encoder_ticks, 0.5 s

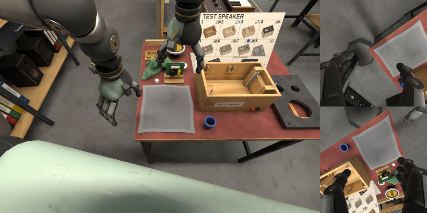R joints 132 1 -114 89 -68 42 97, 499 38 1082, 0 0 -100, 17 99 0, 112, tips 0 -66 146, 23 64 147, 0 64 147, -23 64 147. L joints 126 48 -103 144 -79 25 -20, 340 192 1008, -1 0 -100, 90 -45 -1, 112, tips 0 66 145, 23 -64 147, 0 -64 147, -23 -64 147. Torso joints 692. Base. Camera 122 17 1404, 52 12 -85, 23 -97 0
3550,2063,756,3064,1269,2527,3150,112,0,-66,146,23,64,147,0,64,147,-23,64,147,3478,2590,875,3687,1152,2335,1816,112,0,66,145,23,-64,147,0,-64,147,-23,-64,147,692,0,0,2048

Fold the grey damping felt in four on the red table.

3499,2167,806,3252,1273,2413,3424,80,0,-53,145,23,43,147,0,43,147,-23,43,147,3479,2528,813,3677,1218,2283,1929,80,0,53,146,23,-43,147,0,-43,147,-23,-43,147,691,0,0,2048
